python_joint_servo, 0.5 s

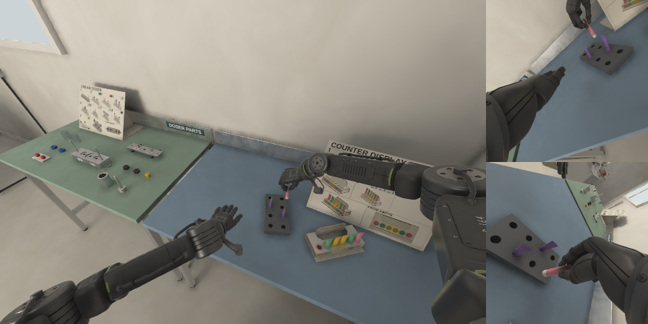R joints 78 55 -104 76 112 -33 -61, 591 -307 122, 19 -15 -97, 46 89 -5, 2, tips 12 33 105, 20 47 105, 5 48 105, -8 34 51, -17 33 46. L joints 44 22 -75 108 14 -72 55, 463 -41 114, 8 -3 -100, -90 43 -9, 25, tips 46 -87 62, 23 -121 81, 4 -129 86, -15 -122 82, -33 -103 71. Torso joints 862. Base. Camera 137 -20 691, 74 -17 -65, -22 -98 0
right.servo_j([1.370, 0.956, -1.819, 1.331, 1.953, -0.574, -1.064])
right.gripper.move(0.002)
right.move_thumb(0.012, 0.033, 0.105)
right.move_index(0.020, 0.047, 0.105)
right.move_middle(0.005, 0.048, 0.105)
right.move_ring(-0.008, 0.034, 0.051)
right.move_little(-0.017, 0.033, 0.046)
left.servo_j([0.763, 0.384, -1.311, 1.888, 0.244, -1.253, 0.965])
left.gripper.move(0.025)
left.move_thumb(0.046, -0.087, 0.062)
left.move_index(0.023, -0.121, 0.081)
left.move_middle(0.004, -0.129, 0.086)
left.move_ring(-0.015, -0.122, 0.082)
left.move_little(-0.033, -0.103, 0.071)
torso.move(0.862)
base.move(0.000, 0.000, 0.000)

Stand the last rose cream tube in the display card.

right.servo_j([1.560, 1.158, -2.076, 1.890, 0.980, -0.733, 0.434])
right.gripper.move(0.000)
right.move_thumb(0.015, 0.048, 0.099)
right.move_index(0.019, 0.040, 0.103)
right.move_middle(0.005, 0.042, 0.103)
right.move_ring(-0.008, 0.035, 0.049)
right.move_little(-0.018, 0.034, 0.044)
left.servo_j([0.763, 0.384, -1.311, 1.886, 0.245, -1.252, 0.964])
left.move_index(0.022, -0.121, 0.081)
left.move_middle(0.004, -0.129, 0.085)
left.move_little(-0.034, -0.104, 0.071)
